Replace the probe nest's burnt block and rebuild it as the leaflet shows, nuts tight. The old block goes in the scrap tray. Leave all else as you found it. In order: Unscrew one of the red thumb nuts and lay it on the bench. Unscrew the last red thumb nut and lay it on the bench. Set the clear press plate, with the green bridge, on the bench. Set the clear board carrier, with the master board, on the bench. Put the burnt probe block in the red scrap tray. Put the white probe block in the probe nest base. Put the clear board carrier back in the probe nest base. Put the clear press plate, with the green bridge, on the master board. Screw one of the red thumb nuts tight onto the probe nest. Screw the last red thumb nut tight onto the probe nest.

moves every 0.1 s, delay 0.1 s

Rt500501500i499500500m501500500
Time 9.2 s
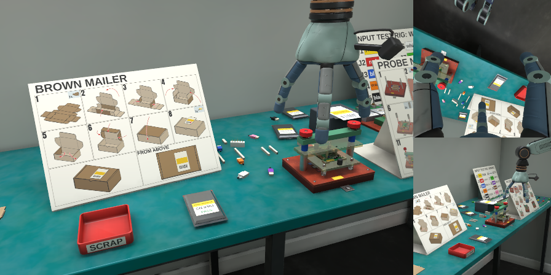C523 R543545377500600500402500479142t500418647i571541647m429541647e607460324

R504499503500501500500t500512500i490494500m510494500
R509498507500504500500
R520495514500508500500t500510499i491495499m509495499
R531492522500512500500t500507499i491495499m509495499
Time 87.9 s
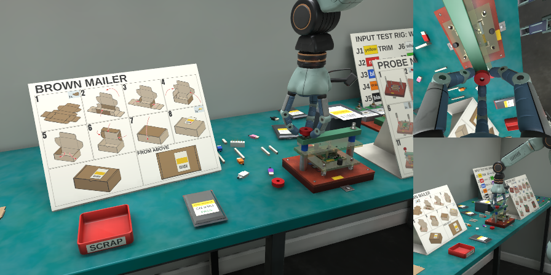C523 R553572428500600500437500422032t500476646i522512646m479512646e588464362

R500500500500558500500m499501500
R500500500500558500500
R500500500500558500500
R500500500500559501500
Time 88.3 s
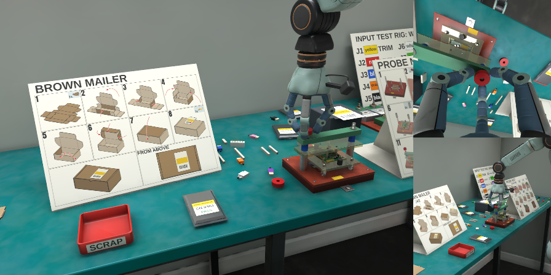C523 R553572427501600500400501498034t500475646i521513646m478513646e588464362

R500500500500559501500
R500500500500559500500
R500500500499559500500
R500500500500558500500
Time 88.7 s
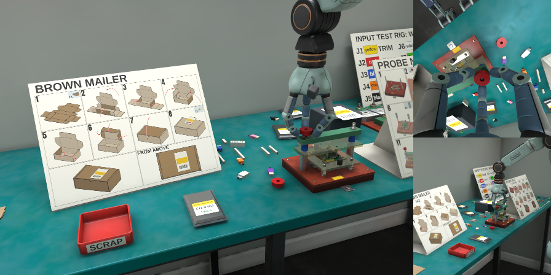C523 R553572427500600500435500576034t500475646i522513646m478513646e588464362

R500500500500558500500
R500500500500554500500
R500500500500534500500
R500500500500512500500
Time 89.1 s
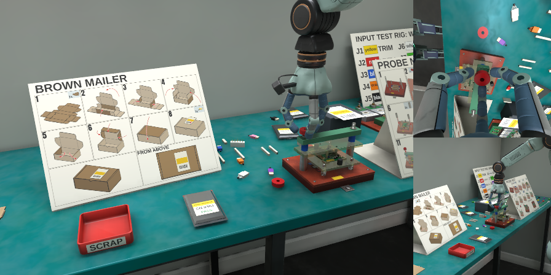C523 R553572427500600500510500599034t500475646i522513646m478513646e588464362

hold
hold
R500500500500499500500t500504500i496497500m503498500
R500500500500498500500
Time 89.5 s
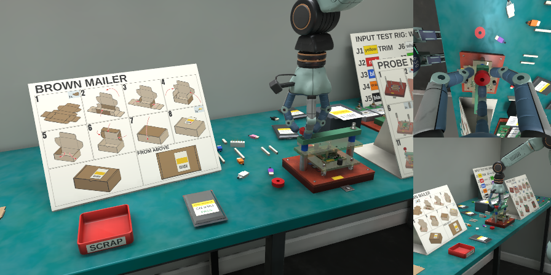C523 R553572427500600500515500599034t500475646i521513646m478513646e588464362

R500500500500496500500t500504500m503498500
R500500500500492500500t500504500m503498500
R500500500500473500500t500504500i501500500m503498500
R500500500500453500500t500499500m504498500
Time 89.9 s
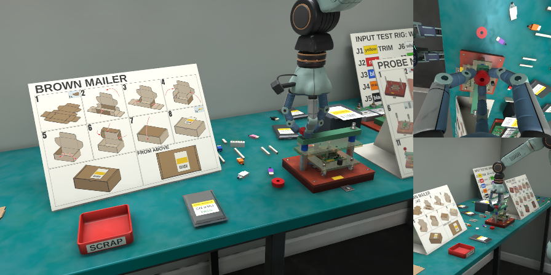C523 R553572427500600500503500600027t500479647i519511647m481511646e588464362

R500500500500444500500t500504498i494496497m505497497
R500500500500441500500t500509496i487493494m512494494
R499500500500441500500t500514494i483490491m517493491
R499500500500441500500i485491492
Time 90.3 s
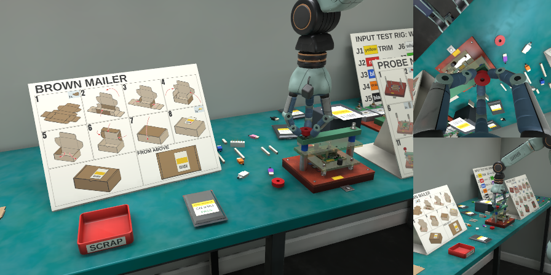C523 R553572427500600500428500569023t500480646i517510646m482508646e588464362

R499499500500442500500m517495492
R499499500500441500500
R499499500500442500500i486490493m517496492
R499499500500442500500
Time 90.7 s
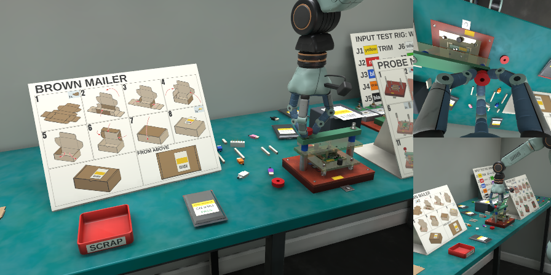C523 R553572427500600500401500488023t500481646i517510646m482508646e588464362

R499498500500441500500
R499498500500441500500
R499498499500442500500
R500498499500442500500
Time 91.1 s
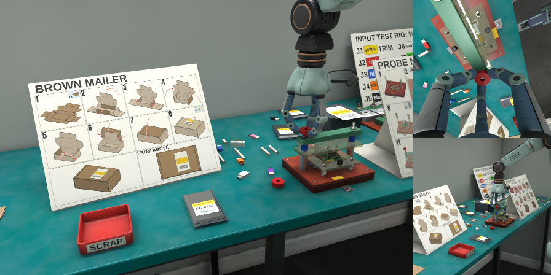C523 R553572428500600500445500416023t500481646i517509646m483508646e588464362

R500498499500441500500
R500498499500445500500
R500498499500466501500
R500498499500488501500i485490491m517496492
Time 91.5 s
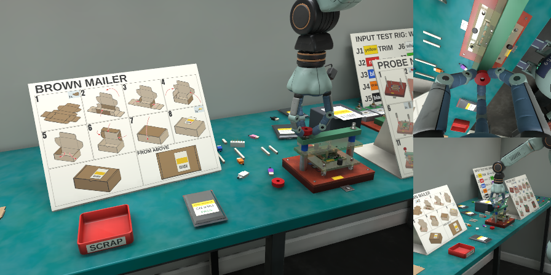C523 R553572428500600500522500403023t500481646i518509646m483508646e588464362

R500498499500498500500
hold
Rt500509496i488493494m512497495
R500499499500501500500t500503499i496498499m504499499
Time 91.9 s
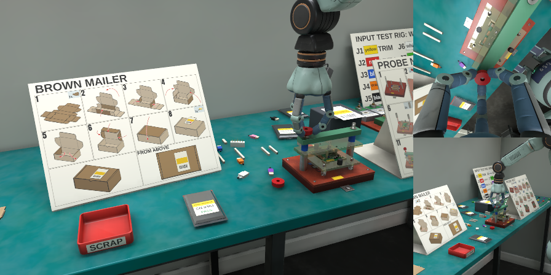C523 R553572428500600500527500404023t500481646i518509646m483509646e588464362

R500500499500503500500t500499500i501501500m499500500
R500500500500504500500t500497500i502502500m497501500
R500500500500508500500t500497500i503502500m497502500
R501501500500524500500
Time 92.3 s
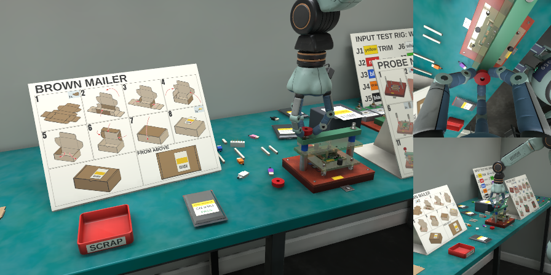C523 R553572428500600500523500403028t500478646i520510647m481510646e588464362

R500500500500541500500
R500500500500549500500t500498500i501501500m499501500
R500500500500551500500m499501500
R500500500500551500500i500501500m499502500
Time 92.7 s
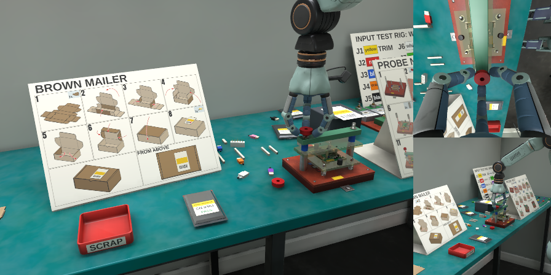C523 R553572427500600500464500407032t500476647i522511647m479511646e588464362

R500500500500552500500i500501500
R500500500500551500500
R500500500500551500500
R500500500500551500500
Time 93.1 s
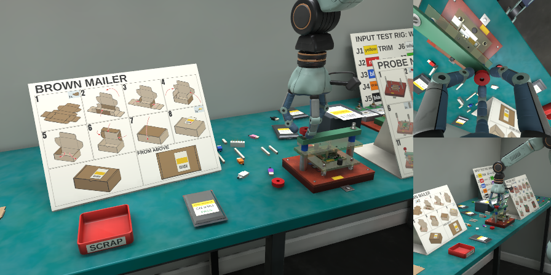C523 R553572427500600500409500459034t500475647i522512647m478513646e588464362

R500500500500548500500
R500500500500530500500
R500500500500510500500
hold
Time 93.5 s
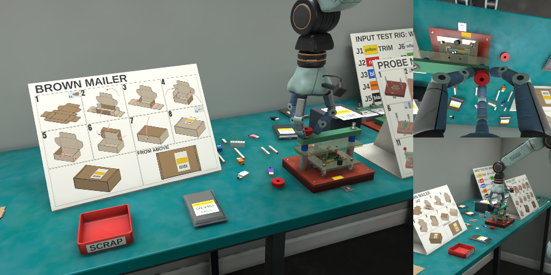C523 R553572427500600500401500513034t500475647i522512647m478513646e588464362

hold
Rt500505500i495497500m504498500
R500500500500498500500
R500500500500496500500t500505500i495497500m504498500
R500500500500492500500i499500500m504497500
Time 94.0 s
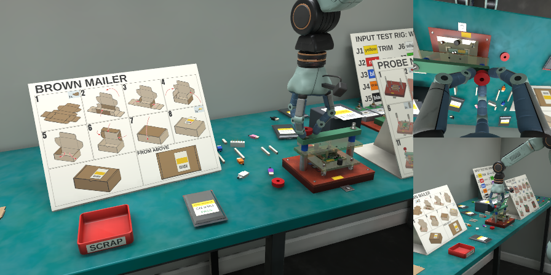C523 R553572427500600500401500511027t500479647i519511647m481511646e588464362

R500500500500476500500t500499500m504497500
R500500500500459500500t500504498i495496497m503498498
R500500500500451500500t500509496i488492494m509496495
R500500500500449500500t500515494i483489492m516494492
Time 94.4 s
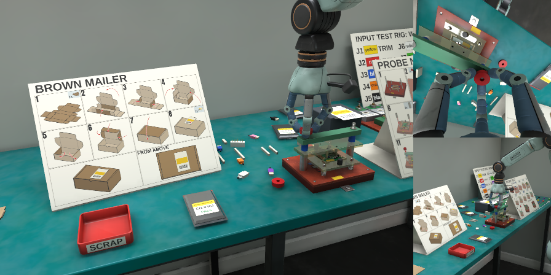C523 R553572428500600500405500468025t500479647i517511647m482509647e588464362

R500499500500448500500i484489492m517493492
R499499500500449500500i484490491m516493492
R499499500500449500500
R500499500500449500500t500513494i483490491
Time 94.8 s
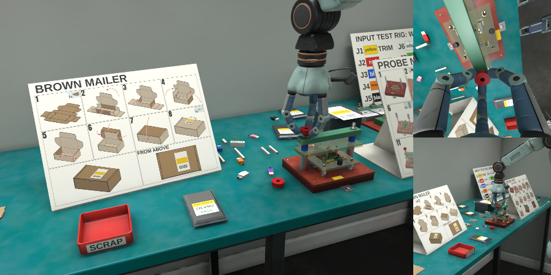C523 R553571428500600500454500411023t500480646i517509647m483509646e588464362

R500499499500449500500
R500500499500452500500
R500500500500470500500
hold
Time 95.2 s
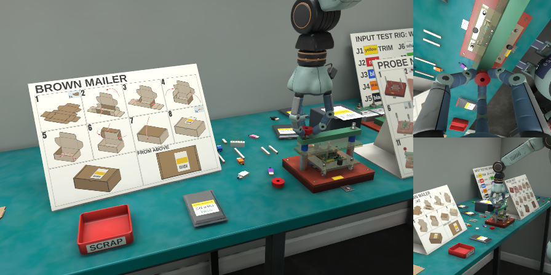C523 R553571427500600500524500403023t500480646i517509647m483510646e588464362

Rt500511495i485492492m513494493
R500500500500500500500t500509496i488493494m510495495
hold
R500499500m511495495
R500494500
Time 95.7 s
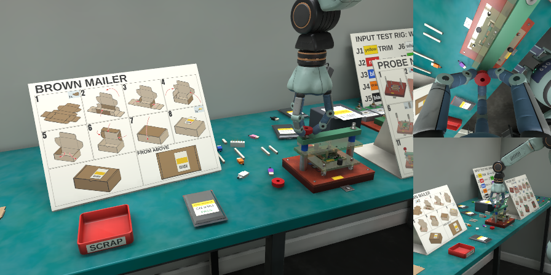C523 R553571428500600500527500404023t500480646i517510647m483510646e588464362

R499488499
R495483498
R490481497500501500500
R478487494500508500500
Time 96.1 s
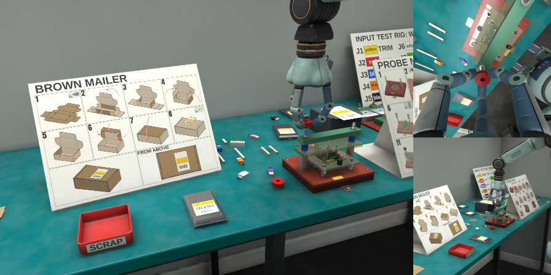C523 R552565427500600500527500404023t500480646i517510647m483510646e589464360

R466495491500516500500
R456501488500520500500
R450503486500521501500i487492493m512495494
R450505485499520501500t500511495i485491492m513494493
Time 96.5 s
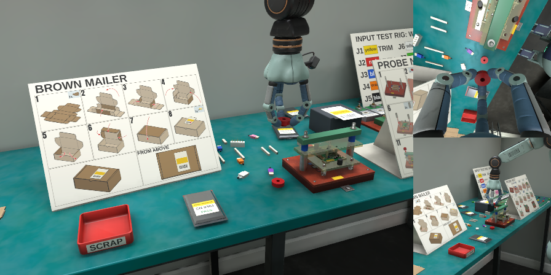C523 R536563423501600500503500400023t500480646i517510647m483510646e586464361

R453506487499519501500t500512494i484490491m515493492
R464512490500515501500t500513494i483490490
R478518494500509501500m515492492
R490528496t500510496i485492492m513493494
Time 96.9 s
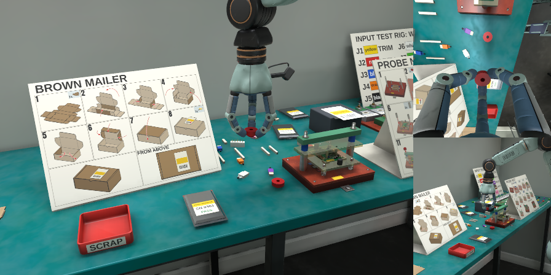C523 R518568418500600500479500402023t500481646i517509647m483510646e578467365

R496538499t500508497i488494494m510495495
R499546500500500500500t500509497i487493494m511494495
R500550500t500511496i485492493m513493494
R500545500t500512494i483491491m515493492
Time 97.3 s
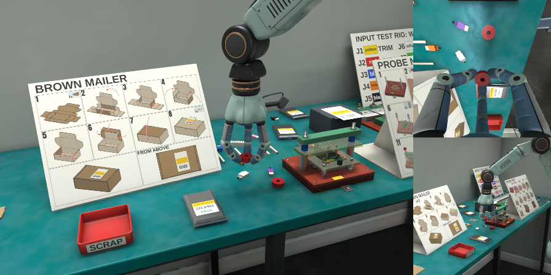C523 R516585417501600500477500403023t500480647i517510647m483510646e571472370

R501538500t500513494m516492492
R501526500i483490491
R500516500t500512495
R500508500t500510495i485491492m513493493
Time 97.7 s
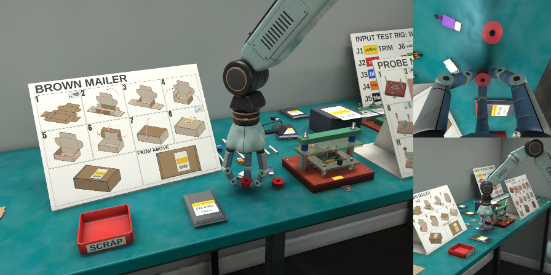C523 R517599417500600500477500403023t500481646i517510647m483511646e565477376

R500505500t500508497i487493494m511494495
hold
hold
hold
